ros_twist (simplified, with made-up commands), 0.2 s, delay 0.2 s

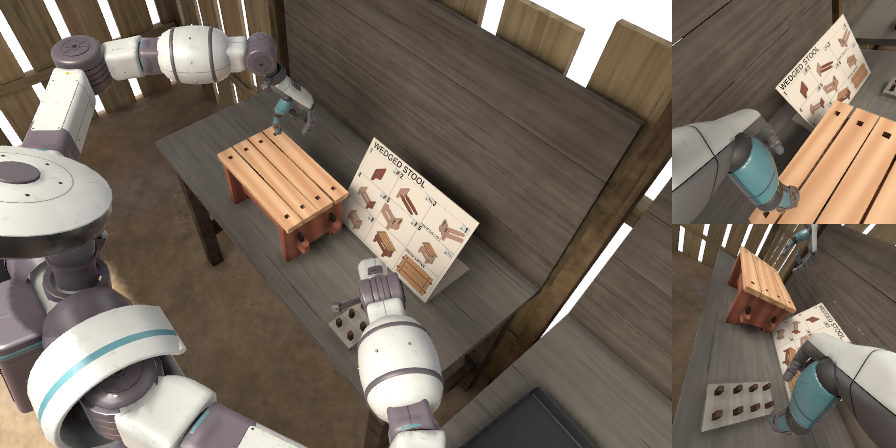R 589 -185 200, 12 -4 -99, 58 81 4, 34, tips 21 20 153, 22 93 155, 8 54 93. L 721 346 303, -25 6 -97, -89 39 25, 38, tips 22 -19 153, 22 -101 155, 8 -55 93. Base. Camera 123 -634 1323, 37 48 -79, 79 -62 0

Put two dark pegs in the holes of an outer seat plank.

right_twist: {linear: {x: -0.029, y: 0.009, z: -0.139}, angular: {x: -0.11, y: -0.12, z: 0.68}}
right_gripper: {position: 0.014}
right_thumb: {thumb_x: 0.000, thumb_y: 0.029, thumb_z: 0.000}
right_index: {index_x: -0.001, index_y: 0.001, index_z: 0.000}
right_middle: {middle_x: 0.000, middle_y: 0.000, middle_z: 0.000}
left_twist: {linear: {x: -0.033, y: -0.234, z: 0.001}, angular: {x: -0.09, y: -0.11, z: -0.53}}
left_gripper: {position: 0.017}
left_thumb: {thumb_x: 0.000, thumb_y: -0.031, thumb_z: 0.000}
left_index: {index_x: 0.002, index_y: 0.037, index_z: 0.000}
left_middle: {middle_x: 0.000, middle_y: 0.000, middle_z: 0.000}
cmd_vel: {linear: {x: 0.000, y: 0.000}, angular: {z: 0.00}}
